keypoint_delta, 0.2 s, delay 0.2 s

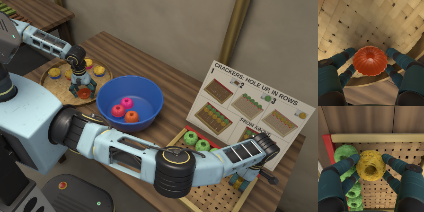R 341 820 382, 0 100 0, -64 0 -77, 36, tips 18 -26 131, 19 26 131, -19 28 131, -19 -27 131. L -303 879 834, 0 100 0, 100 0 -2, 55, tips 19 36 131, 19 -36 131, -19 -36 131, -19 36 131. Base. Camera 908, 5 75 66, 100 -6 0

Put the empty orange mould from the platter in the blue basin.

R500500500491500489509500512t500507498i501488497m501487497r501513497 L500500500488500500511500500t500495500i500505500m500504500r500495500 B500500500
